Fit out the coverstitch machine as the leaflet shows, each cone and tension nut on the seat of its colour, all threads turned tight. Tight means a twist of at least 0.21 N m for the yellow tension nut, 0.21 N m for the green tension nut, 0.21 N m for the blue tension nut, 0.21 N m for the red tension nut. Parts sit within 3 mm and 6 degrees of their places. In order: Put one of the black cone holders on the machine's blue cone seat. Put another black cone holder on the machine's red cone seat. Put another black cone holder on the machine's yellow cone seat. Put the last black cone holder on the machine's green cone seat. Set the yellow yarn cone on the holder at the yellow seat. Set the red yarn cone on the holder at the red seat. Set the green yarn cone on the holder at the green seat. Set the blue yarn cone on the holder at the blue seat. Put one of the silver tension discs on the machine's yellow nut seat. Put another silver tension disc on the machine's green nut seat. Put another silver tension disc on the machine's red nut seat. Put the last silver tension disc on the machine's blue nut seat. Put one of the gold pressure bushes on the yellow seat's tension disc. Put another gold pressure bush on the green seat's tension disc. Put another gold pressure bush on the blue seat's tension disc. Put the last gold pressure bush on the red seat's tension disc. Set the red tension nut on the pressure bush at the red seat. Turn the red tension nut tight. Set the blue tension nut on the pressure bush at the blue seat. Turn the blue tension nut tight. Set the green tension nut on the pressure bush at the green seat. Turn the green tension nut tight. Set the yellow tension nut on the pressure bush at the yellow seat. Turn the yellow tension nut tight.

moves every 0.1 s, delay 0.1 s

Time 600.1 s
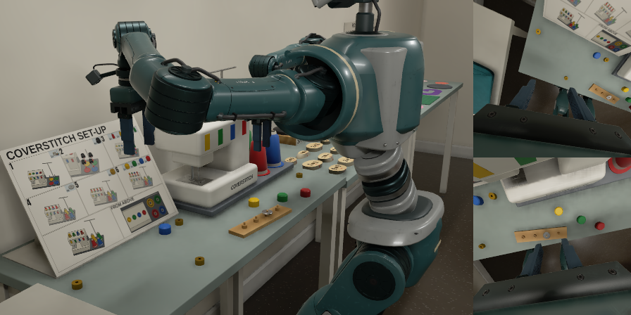C517 R520607599500600500553500585038e555547663 L450576513500600500538500592064e478538445

R507547480e484525488
R505550487
R502548494
R501543498
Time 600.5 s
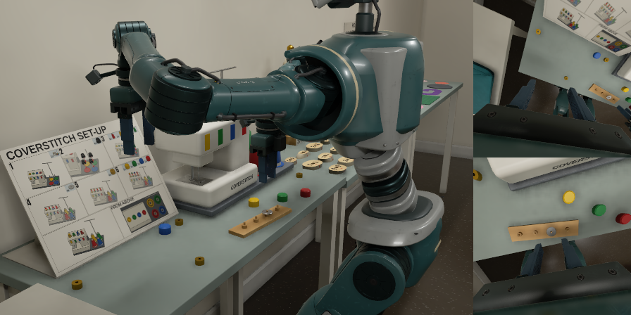C517 R522624591500600500553500585038e551556660 L450576513500600500538500592064e478538445

R500531500
R500520500
R500509500
hold
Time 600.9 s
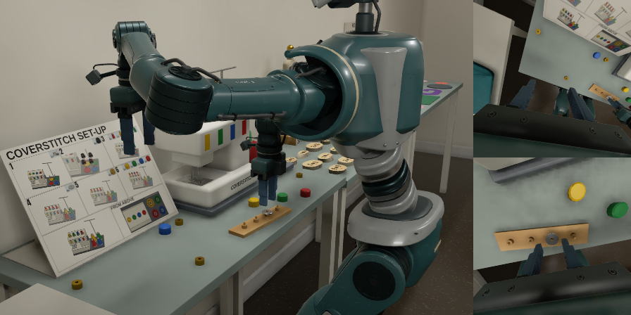C517 R523639591500600500553500585038e551564658 L450576513500600500538500592064e478538445

hold
hold
R499506500
R499513500
R500516500
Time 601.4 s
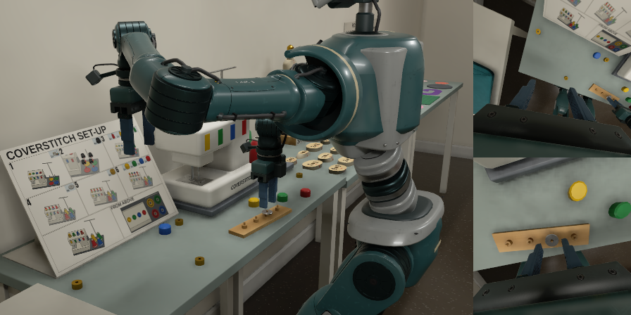C517 R522640591500600500553500585038e551566657 L450576513500600500538500592064e478538445

R500514500
R500509500
hold
hold
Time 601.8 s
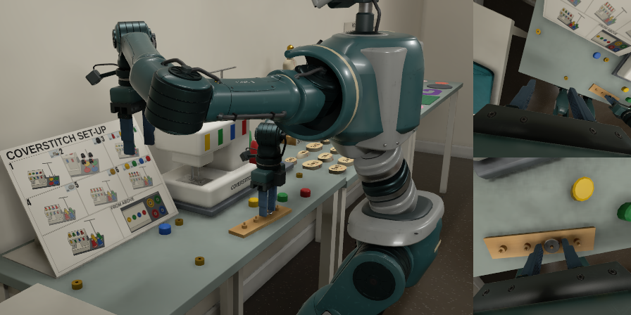C517 R522645591500600500553500585038e551568657 L450576513500600500538500592064e478538445

R500500500500500500492
hold
hold
R500500500500500500492
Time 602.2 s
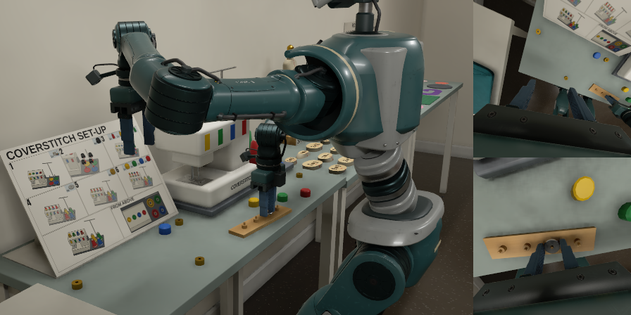C517 R522645591500600500553500585030e551568657 L450576513500600500538500592064e478538445

hold
R500500500500500500492
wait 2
R500494500
R499487501
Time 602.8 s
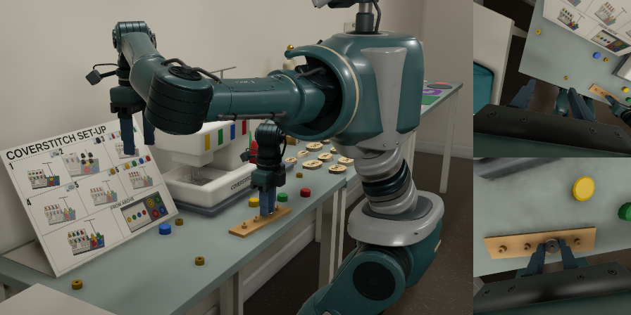C517 R522645591500600500553500585029e551567657 L450576513500600500538500592064e478538445

R497477504
R495470507
R490464514
R485460520
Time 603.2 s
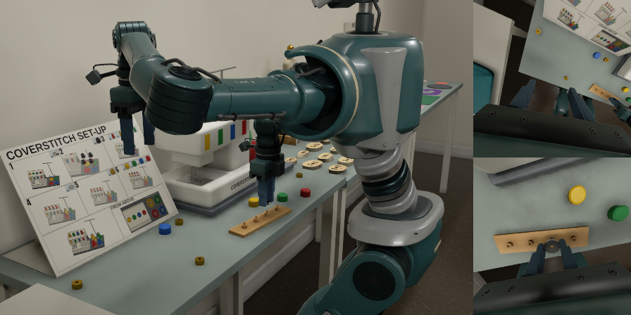C517 R521635593500600500553500585029e552560660 L450576513500600500538500592064e478538445

R482457524
R481457525
R481457525
R482457524
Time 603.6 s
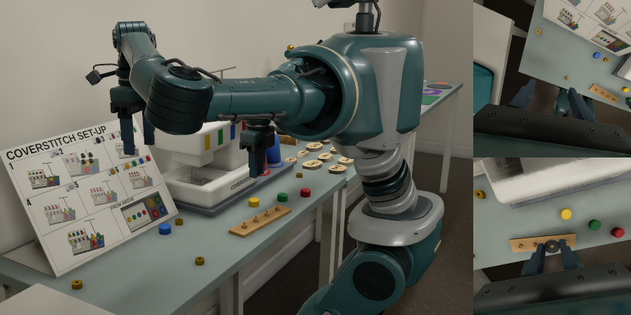C517 R513617603500600500553500585029e557549664 L450576513500600500538500592064e478538445

R482457524
R481456525e508474503
R481456525e507476502
R481456524
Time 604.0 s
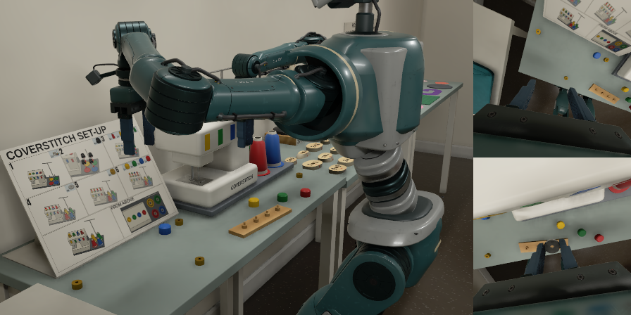C517 R505598613500600500553500585029e560539665 L450576513500600500538500592064e478538445

R482458524
R481459525
R479463529
R476468533
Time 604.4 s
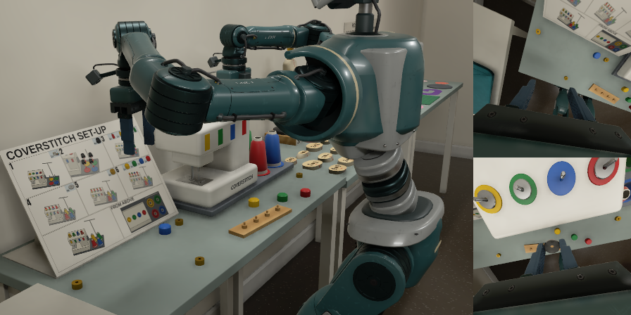C517 R497581624500600500553500585029e560532664 L450576513500600500538500592064e478538445

R473480536
R471493537
R476506532
R483515523
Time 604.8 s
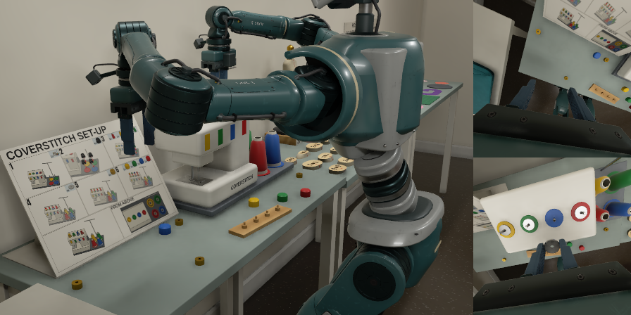C517 R487573637500600499553500585029e557531662 L450576513500600500538500592064e478538445

R491518512
R497515504
R500509500
hold
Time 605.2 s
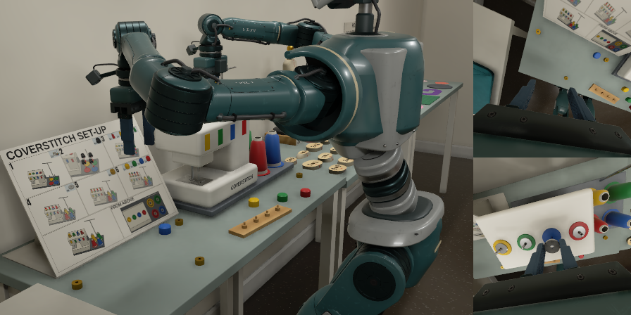C517 R483580643500600500553500585029e555534662 L450576513500600500538500592064e478538445

hold
hold
R500502499
R500505498
R499506499
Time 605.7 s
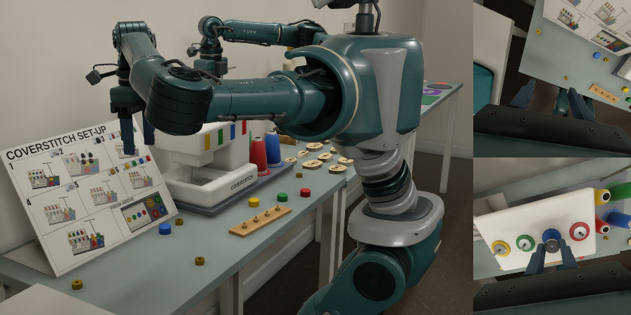C517 R483581643500600500553500585029e555535662 L450576513500600500538500592064e478538445

R499505500
R499505501
R499506501
R499506501
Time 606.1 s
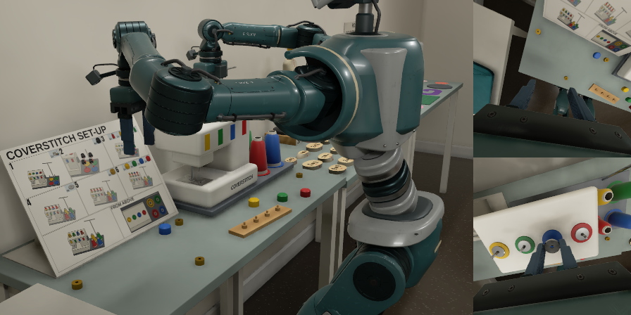C517 R482583643500600500553500585029e555536662 L450576513500600500538500592064e478538445

R500506500
Re500497500
hold
hold
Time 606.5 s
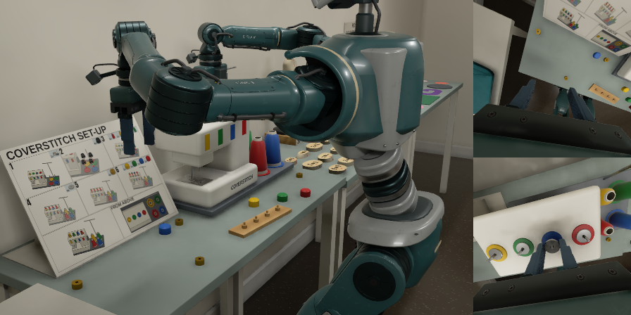C517 R483585643500600500553500585029e555536662 L450576513500600500538500592064e478538445

hold
R500504500
R500509500
R500511500
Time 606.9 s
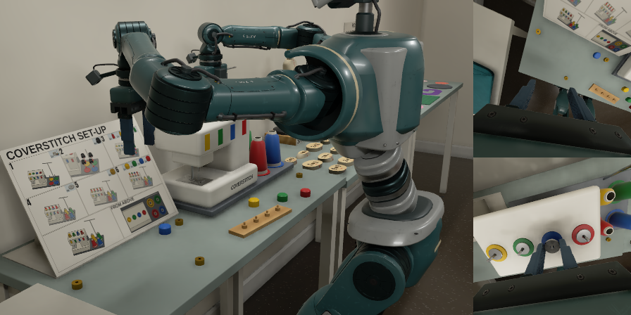C517 R483586643500600500553500585029e555536662 L450576513500600500538500592064e478538445

R500510500500500500510
R500506500500500500509
hold
hold
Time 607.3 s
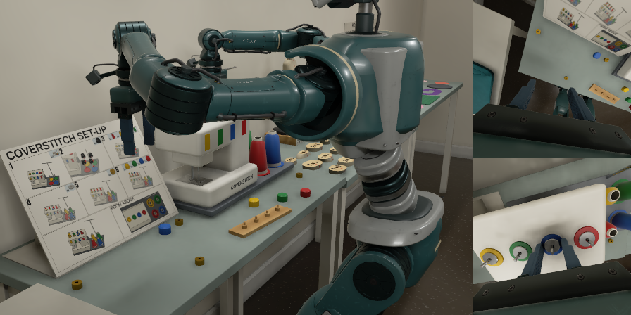C517 R483589643500600500553500585038e555537663 L450576513500600500538500592064e478538445

hold
hold
R500495500 L497506499500500500495
R502489498500501500500 L493514498
R512486492 L487526497500499500495
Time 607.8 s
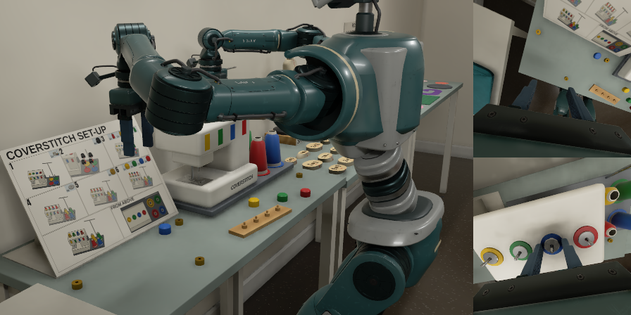C517 R483587643500600500554500584038e555537663 L449579513500600500538500592059e478539445

R526487487500502500500 L482536495500498500500
R539490490500504500500 L478544494500498500495
R546493498500505500500 L476548493500498500500
R548494509500504500500 L475549493500498501495
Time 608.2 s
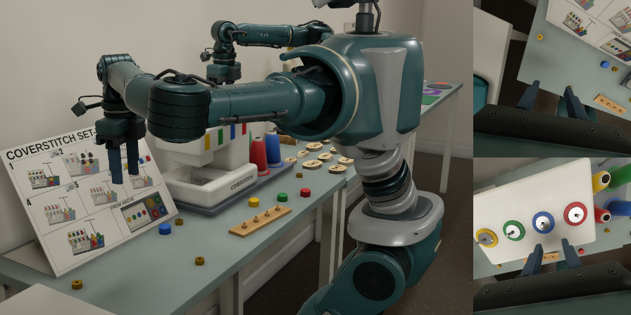C517 R497583639500600500558500582038e567535668 L440597510501600500536500593049e477542445

R549494517500504500500 L475549493500497501500
R548495521499504499500 L475548493500498501495e492503509
R548495522499504499500 L475550493500498500500
R549495521500504499500 L474549493500498501497
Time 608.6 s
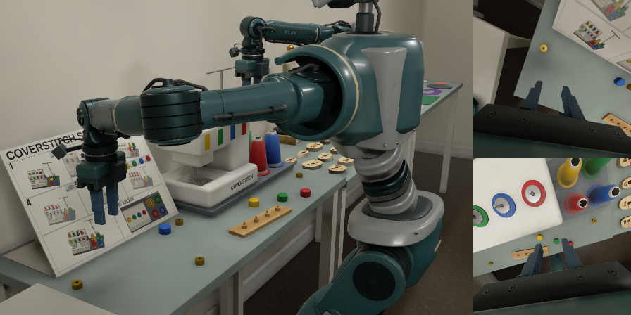C517 R515581646500600500561500579038e582536672 L431615507500600499534500594039e475544448

R549495521500504500500 L475550493500497501500
R545496519500504500500 L476546493
R539496517500504499500 L478542494501498501500
R528497512 L483530496
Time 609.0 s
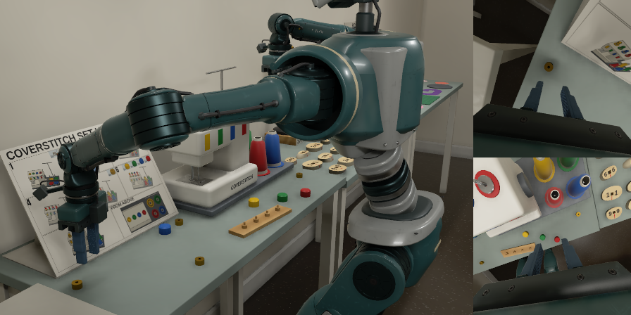C517 R537578655499600500567500575038e608539672 L420637504500600500531500595036e468549457

R517498507500501499500 L489518498
R508500504 L495508499
hold
R500500500 L500500500
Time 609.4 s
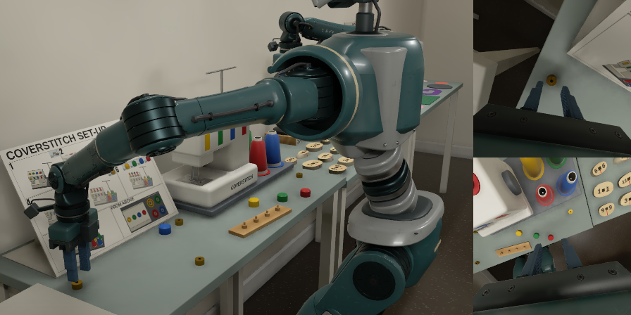C517 R541578657500600500567500574038e613540671 L417643504500600500530500595036e466551459

hold
L499501500500499500495
L497506500
L494511500
L495515500e494502511
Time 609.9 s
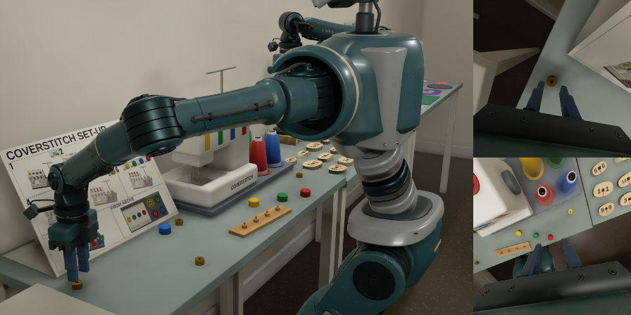C517 R541578657500600500567500574038e613540671 L416643504500600500529500596031e466551460

L497514500e495503509
L499508500
hold
L500500500
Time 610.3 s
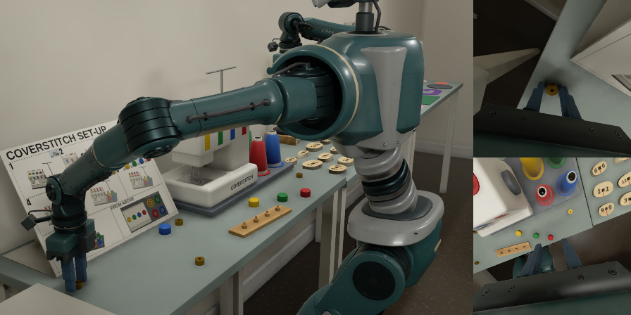C517 R541578657500600500567500574038e613540671 L415649504500600500529500596031e464553463

L500500500500500500493
hold
hold
L500500500500500500493
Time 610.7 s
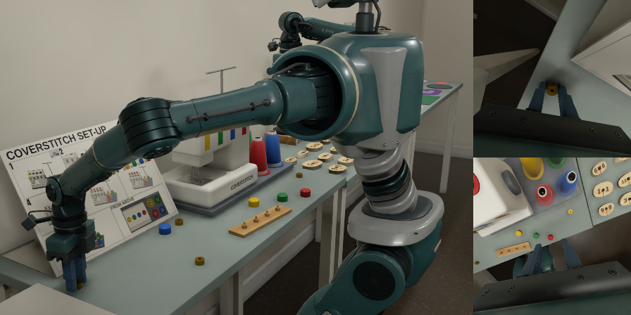C517 R541578657500600500567500574038e613540671 L415649503500600500529500596024e464553463

hold
L500500500500500500493
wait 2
L500494500
L501486502
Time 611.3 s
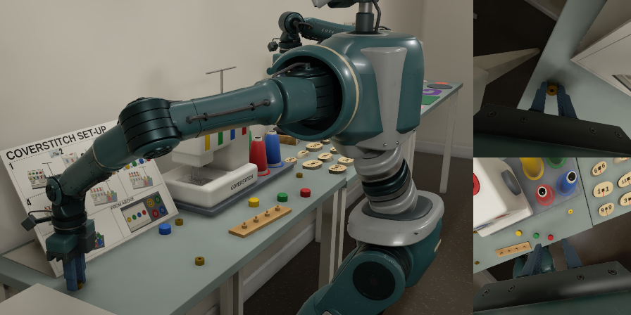C517 R541578657500600500567500574038e613540671 L415649503500600500529500596021e465553463

L505479511500501500500
L509475521499502500500
L514473531499503500500
L517471540500503500500
